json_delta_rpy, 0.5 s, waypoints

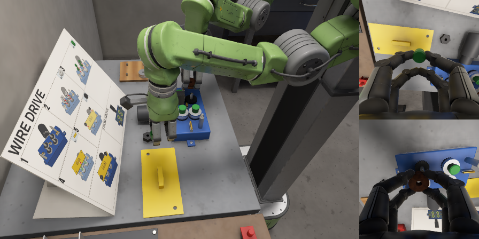R 353 23 111, 1 0 -100, 7 100 0, 16, tips 21 -15 144, 18 17 145, -18 13 144, -18 -13 145. L 461 238 126, 1 0 -100, 8 -100 0, 13, tips 18 15 145, 18 -15 145, -18 -5 142, -18 4 142. Base. Camera 498 650 635, -13 -66 -74, -99 13 6

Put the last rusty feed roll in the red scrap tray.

{"right": {"position": {"x": 112.9, "y": -140.6, "z": 13.0}, "rotation": {"roll": -0.7, "pitch": -9.0, "yaw": 0.1}, "grip": 0.00, "thumb": {"thumb_x": -2.5, "thumb_y": 29.3, "thumb_z": -17.3}, "index": {"index_x": 1.0, "index_y": -45.2, "index_z": -31.1}, "middle": {"middle_x": 1.0, "middle_y": -40.9, "middle_z": -29.0}, "ring": {"ring_x": 1.0, "ring_y": 41.5, "ring_z": -30.6}}, "left": {"position": {"x": 0.9, "y": -0.4, "z": -0.2}, "grip": 0.00, "thumb": {"thumb_x": 0.1, "thumb_y": -29.5, "thumb_z": -16.6}, "index": {"index_x": 0.0, "index_y": 42.8, "index_z": -29.2}, "middle": {"middle_x": 0.0, "middle_y": 32.6, "middle_z": -23.5}, "ring": {"ring_x": 0.0, "ring_y": -32.1, "ring_z": -23.6}}, "base": {"forward": 0.1, "left": 0.1, "turn_left": 0.0}}
